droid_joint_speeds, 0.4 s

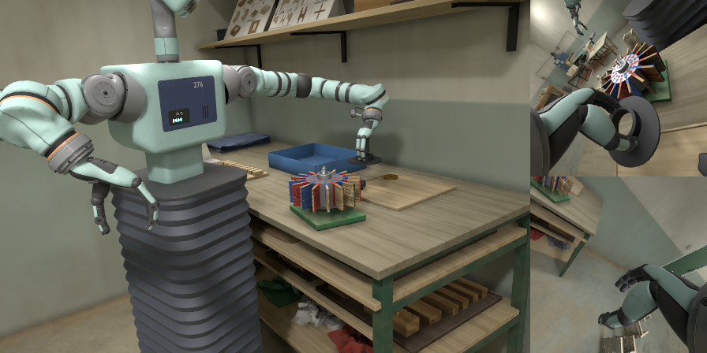R joints 20 89 -14 98 131 -71 -17, 439 -419 1069, 0 1 -100, 71 70 0, 52, tips 13 7 105, 17 72 105, 4 72 105. L joints 1 83 -6 90 147 -90 -58, 348 467 973, 0 0 -100, -21 98 0, 49, tips 14 -8 104, 18 -69 105, 4 -69 105. Torso joints 318. Base. Camera 993 -697 1286, -66 70 -27, 74 66 -8

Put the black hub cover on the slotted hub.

[0.00, 0.00, 0.00, 0.00, 0.00, 0.00, 0.00, 0.35, 0.000, 0.000, 0.000, 0.000, 0.000, 0.000, 0.000, 0.000, 0.000, -0.05, 0.20, 0.11, 0.78, -0.08, 0.28, 0.38, 0.57, 0.000, 0.000, 0.000, 0.000, 0.000, 0.000, 0.000, 0.000, 0.000, 0.000, 0.000, 0.000, 0.000]
